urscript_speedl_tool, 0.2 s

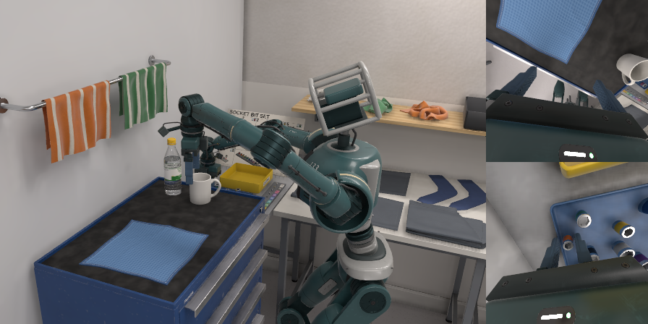R -139 946 2021, 0 100 -1, 93 0 -36, 29. L -139 588 1371, 0 100 0, 7 0 100, 110. Base. Camera 973, 1 37 93, 100 -2 0

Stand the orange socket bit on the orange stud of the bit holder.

speedl(in_tool([0.000, 0.000, 0.000, 0.00, 0.02, 0.00]), a=5) # right
rq_move(255) # right
speedl(in_tool([0.000, 0.000, 0.000, 0.00, 0.00, 0.00]), a=5) # left
rq_move(0) # left
set_base([0.000, 0.000, 0.00])
